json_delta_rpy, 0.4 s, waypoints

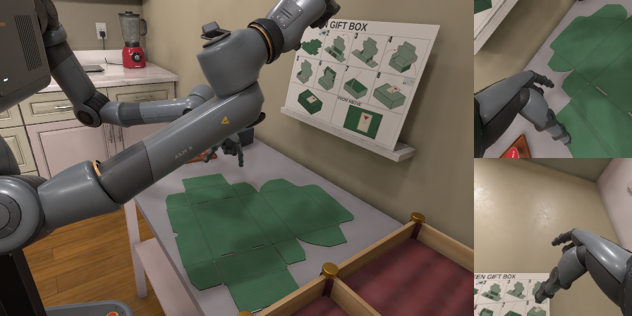R 690 -130 530, 72 67 -16, 42 -24 87, 71, tips 17 -13 122, 29 105 123, 6 44 75, -13 40 67. L 575 182 83, -16 0 -99, -98 -8 16, 71, tips 17 13 122, 29 -105 124, 6 -43 75, -13 -40 67. Base. Camera 455 -684 529, 17 88 -45, 99 -16 4

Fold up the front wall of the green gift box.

{"right": {"position": {"x": 37.5, "y": -86.0, "z": -69.5}, "rotation": {"roll": 20.1, "pitch": 21.6, "yaw": -15.1}, "thumb": {"thumb_x": 0.0, "thumb_y": 0.2, "thumb_z": 0.1}, "index": {"index_x": 0.1, "index_y": 0.0, "index_z": 0.0}, "middle": {"middle_x": 0.0, "middle_y": 0.1, "middle_z": 0.7}, "ring": {"ring_x": 0.1, "ring_y": 0.0, "ring_z": -0.1}}, "left": {"position": {"x": 0.0, "y": 0.0, "z": -0.1}, "thumb": {"thumb_x": -0.1, "thumb_y": -0.3, "thumb_z": 0.1}, "index": {"index_x": 0.1, "index_y": 0.0, "index_z": 0.0}, "middle": {"middle_x": 0.0, "middle_y": -0.1, "middle_z": 0.7}, "ring": {"ring_x": 0.2, "ring_y": 0.4, "ring_z": 0.1}}}
